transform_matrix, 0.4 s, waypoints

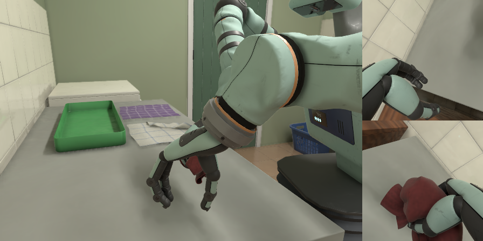R 483 102 91, 2 0 -100, 97 24 2, 13, tips 13 22 104, 17 47 105, 3 48 106. L 525 310 142, 0 0 -100, -94 34 0, 40, tips 13 -13 104, 18 -66 106, 4 -66 105. Base. Camera 554 628 346, -7 -96 -28, -100 7 0
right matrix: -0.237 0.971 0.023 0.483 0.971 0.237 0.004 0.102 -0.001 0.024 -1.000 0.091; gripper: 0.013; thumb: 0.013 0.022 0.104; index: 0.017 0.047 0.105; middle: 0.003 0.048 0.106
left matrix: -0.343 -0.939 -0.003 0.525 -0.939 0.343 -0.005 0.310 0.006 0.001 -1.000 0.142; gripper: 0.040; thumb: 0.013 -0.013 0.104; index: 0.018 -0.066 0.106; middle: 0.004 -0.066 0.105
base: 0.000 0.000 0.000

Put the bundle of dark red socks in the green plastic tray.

right matrix: -0.237 0.971 0.023 0.484 0.972 0.237 0.002 0.102 -0.003 0.023 -1.000 0.094; gripper: 0.009; thumb: 0.013 0.024 0.104; index: 0.017 0.046 0.104; middle: 0.003 0.046 0.105
left matrix: -0.343 -0.939 -0.003 0.525 -0.939 0.343 -0.005 0.311 0.006 0.002 -1.000 0.142
